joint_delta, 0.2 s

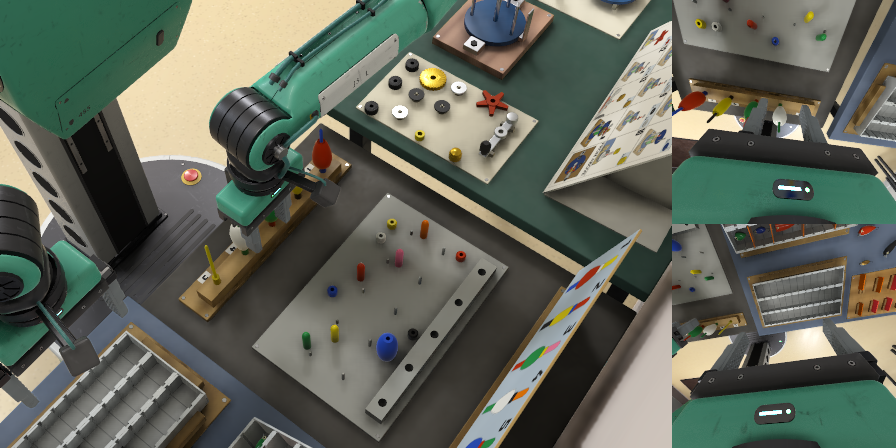R joints 113 69 -88 119 -71 106 -127, 452 -344 1063, 0 0 -100, 0 -100 0, 110. L joints 93 13 -91 110 93 -88 97, 443 -53 905, 0 0 -100, 0 -100 0, 48. Torso joints 543. Base. Camera 858 -423 1797, -33 41 -85, 79 61 -2

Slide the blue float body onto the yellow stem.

R505498503497505505500500 L492500490424490507423500 T495 B500500500
